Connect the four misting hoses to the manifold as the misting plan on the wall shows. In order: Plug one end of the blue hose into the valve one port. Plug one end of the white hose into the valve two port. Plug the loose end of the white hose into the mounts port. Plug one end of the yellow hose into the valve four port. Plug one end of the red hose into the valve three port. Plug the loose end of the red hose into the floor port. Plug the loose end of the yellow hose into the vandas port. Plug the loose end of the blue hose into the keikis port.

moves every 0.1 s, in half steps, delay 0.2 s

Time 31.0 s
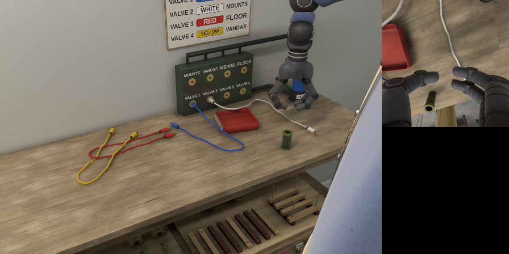C531 R587644512501600499598499519025t500476659i515523660m485523660e676506478

R539520484496444500500
R520524490497462499500
R506522495499480498500
R501512497500492500500
hold
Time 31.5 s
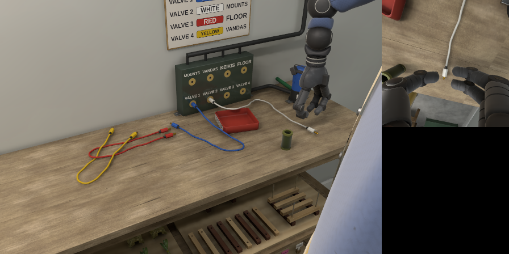C531 R598650508503600496574501567025t500476659i515523660m485523660e680507475

R501496497
hold
hold
hold
R499496498
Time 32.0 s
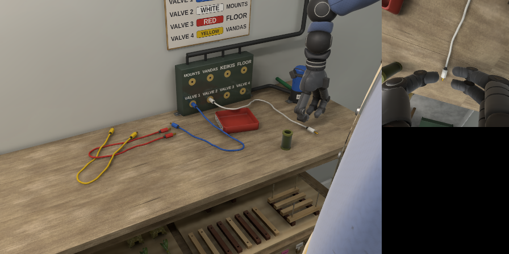C531 R598651508503600496573501568025t500476659i515523660m485523660e680507475

R497496499
hold
hold
hold
R505512496500502500500
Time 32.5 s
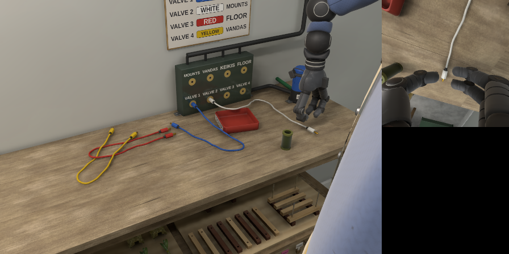C531 R598651508503600496573501568025t500476659i515523660m485523660e680507475

R506526495500504500500
R506536495500504500500
R505540496500504500500
R503532496
R503522496t500504500i500496500m500496500
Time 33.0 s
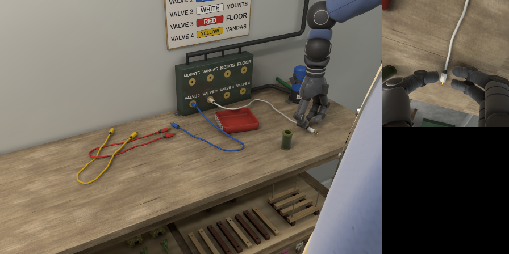C531 R599659508503600495575501566025t500476659i515523660m485523660e677508477

R501512497t500505500i500495500m500495500
R500506496m500495500
Rt500504500i500495500m500495500
Ri500496501m500495500
R501498497t500503500i500496501m500495500
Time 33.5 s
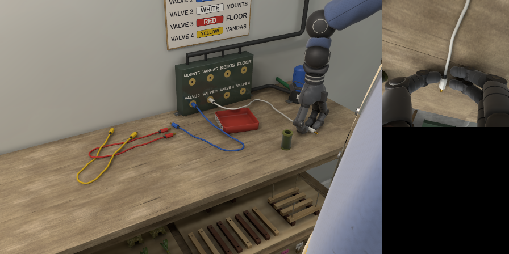C531 R599663508503600495575501566015t500481659i515518659m485518660e675509478

Rt500503500i500496501m500495500
Rt500499500i500496501m500499500
R500496496i500495501m500501500
Ri500495500
R499496498i500495500
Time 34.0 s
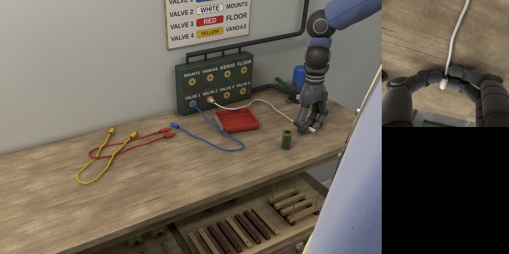C531 R599663508503600496575501566010t500481659i515513660m485514661e676509478

Ri500495500
Ri500495500
Ri500494500
R500496496t500502499i500499499m500499499
Rt500507497i500497497m500495498
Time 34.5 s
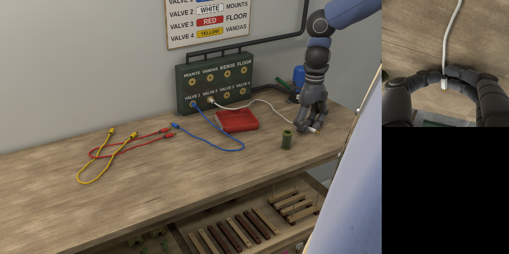C531 R599663508503600495575501566008t500481659i515507661m485515661e676509478

Rt500511494i500494495m500491496
hold
Rt500506498i500496498m500495498
R501496497
hold
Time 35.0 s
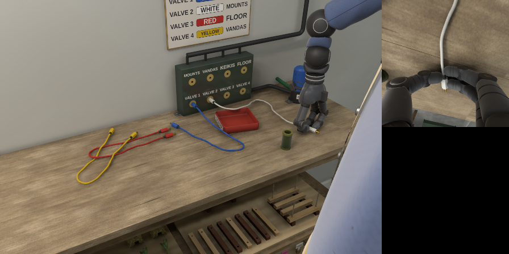C531 R599663508503600495575501566004t500483658i515506659m485514660e676509478

Ri500496498
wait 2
R501482497
R501462497
R501438497500504500500
R498418496500508500500
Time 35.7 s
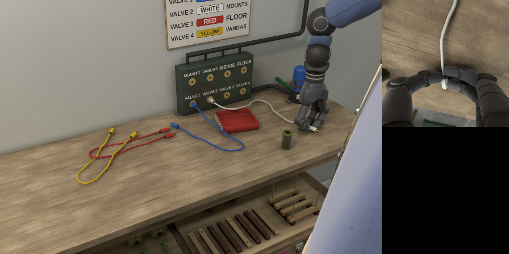C531 R599659508503600495575501566005t500484659i515506660m485515661e678508477

R488408497502520499500t500507496i500494497m500493497
R474404501504534498500t500508495m500492496
R453418505504554498500t500510495i500493496m500491496
R435442507504570498500t500511494i500492495m500490495
R426458512504580500500t500512494i500491495m500489495
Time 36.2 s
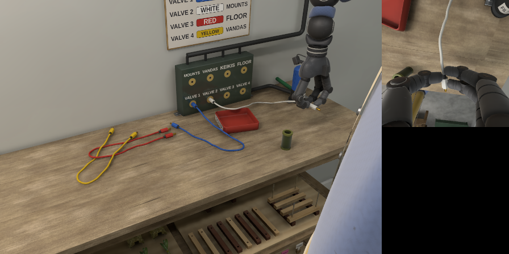C531 R594636508502600497590500543004t500484658i515506660m485515661e684506473

R427470509504580500500t500512493m500488494
R428478508505578502500
R428482508505578502500
R428486508505580502500i500491494
R427490509506580504500
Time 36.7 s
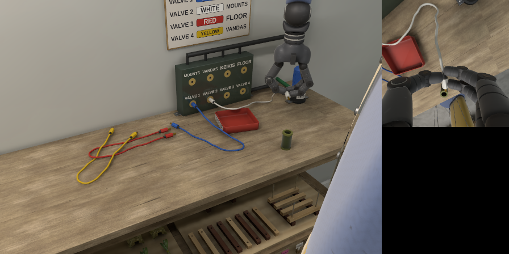C531 R574629512500600501595500469003t500485658i515505660m485515661e670505481

R427496506505578506500e440482531
R430496507505576506500e441476529
R425494510503582507500
R427496509503582507500
R430496507504580509500
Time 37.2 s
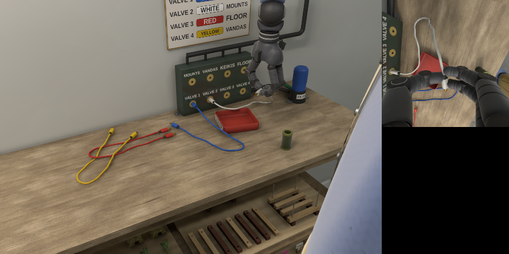C531 R553628515499600506547506412003t500485658i515505660m485515661e653503489

R430496507504578509500
R430496507503576510500e440506518
R427494506503576510500e437504517
R427492509503580512500e436508515
R430492507503578512500e442510513
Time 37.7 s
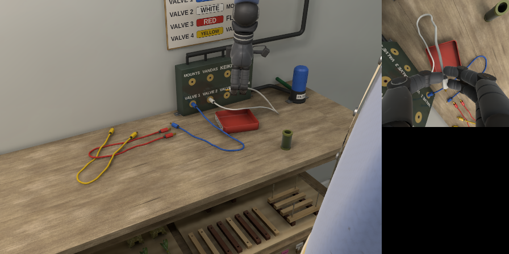C531 R531628518496599511466509406003t500485658i515505660m485515661e636504494

R431492509502578513500
R431490509502576513500
R430494512502572514500
R434500516502564513500
R454514524502542508500
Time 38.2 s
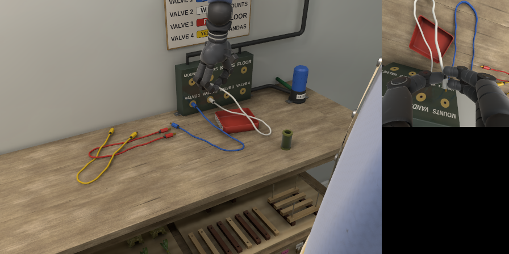C531 R513627521494599515415503448003t500485658i515505659m485515661e620508497

R468520531502518504500e463514502
R482514527501504502500e474506501
R489502519
R497496508501500502500t500510495i500492496m500489495
R498494501t500507497i500495498m500492497
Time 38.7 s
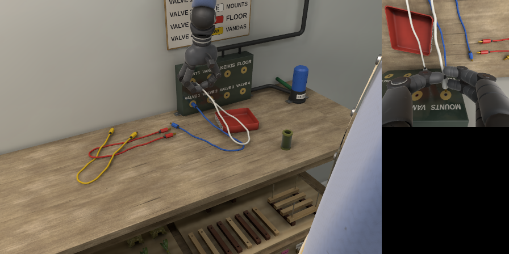C531 R504631529494598517406500466003t500485658i515505659m485515661e610510498

R499496498t500505497i500496498m500493497
Rt500506497
hold
hold
R499496498497502499500
R499496498495504498500
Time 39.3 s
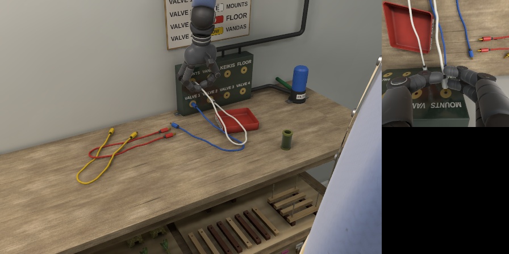C531 R504631530494598517406500466004t500484659i515505660m485515661e610510498

R497496499492504497500
R498494501492502497500
R496494502494502496500
R496496506
R496498506
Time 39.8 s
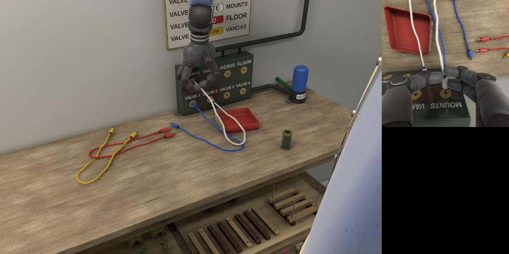C531 R503631530496599511405500468004t500484659i515505660m485515661e607510498

R496496506
R497496504
hold
R499496498t500507496i500495497m500492496
Rt500508496i500494497m500491496
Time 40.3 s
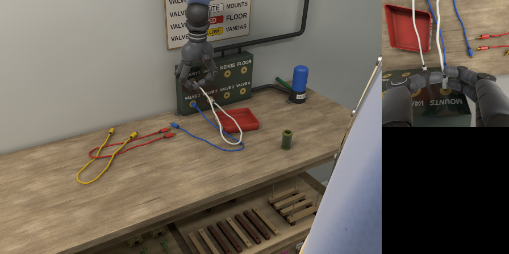C531 R503631532497599510405500469004t500484659i515505660m485515661e605510498

Rt500509495i500493496m500490495
Rt500511494i500492495m500489495
Rt500512493i500491494m500488494
R498496501t500513493
R497496504
R496496506500498500500
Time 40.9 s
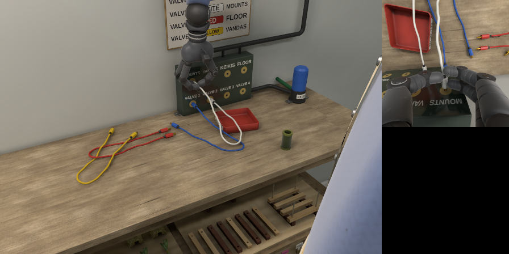C531 R502631532497599510405500469003t500484659i515504660m485514661e605510498

R494496512500496500500
R493496512
R492496515500496500500
R490496520
R488496521501496502500
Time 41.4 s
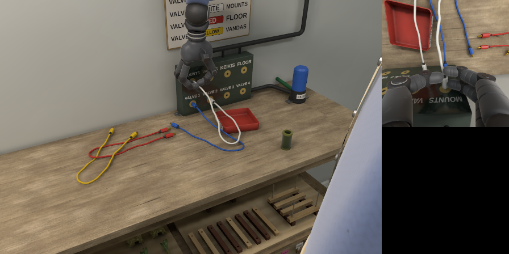C531 R502631534497599510406500467003t500485659i515504660m485514661e603511498

R487496520
R489496519
R494496510500504500500
R498496501499506498500
R497494499
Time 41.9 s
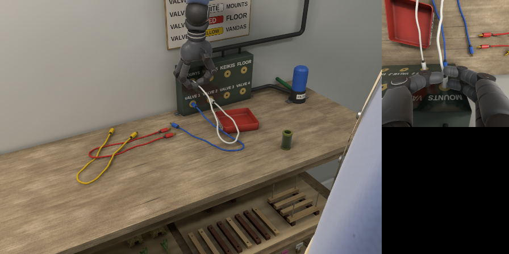C531 R501631535496599511407500464003t500485658i515505660m485514661e603511498

hold
hold
R499496498
R502496495
Rt500507495i500497496m500493495
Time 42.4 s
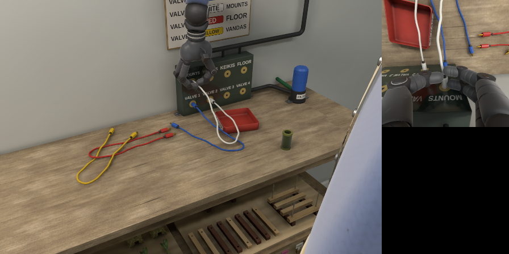C531 R501631535496599511406500466002t500485659i515505660m485514661e604511498

R500496496t500498499i500509499m500502498
Rt500492500i500517500m500508499
Rt500491501i500518501m500509500
R500496496t500491501i500513501m500509501
Rt500496500i500505500m500507500
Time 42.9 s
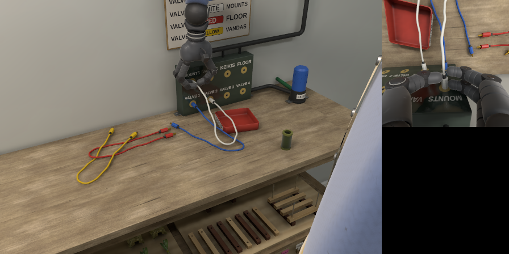C531 R501631534497599510406500466018t500479658i515518660m485519660e604511498

Rt500499500i500501500m500503500
Rm500499500
R502494495t500501500
R506486486
R512476474500502500500e513488500
